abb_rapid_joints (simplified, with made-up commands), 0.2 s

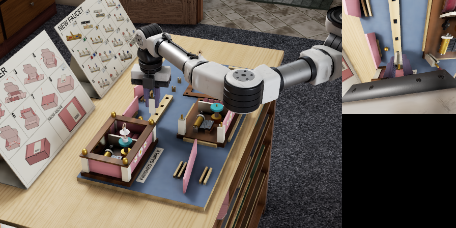R joints -70 91 88 94 -91 -91 45, 740 210 97, 0 0 -100, -94 -35 0, 18. Torso joints 663. Base. Camera -72 1401 1060, 44 -69 -57, -86 -52 -2
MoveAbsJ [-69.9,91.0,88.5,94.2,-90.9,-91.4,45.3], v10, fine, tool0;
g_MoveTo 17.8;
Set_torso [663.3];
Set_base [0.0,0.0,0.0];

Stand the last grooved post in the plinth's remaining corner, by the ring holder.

MoveAbsJ [-70.0,91.5,88.4,97.6,-91.4,-91.4,23.5], v100, fine, tool0;
g_MoveTo 9.8;
Set_torso [664.1];
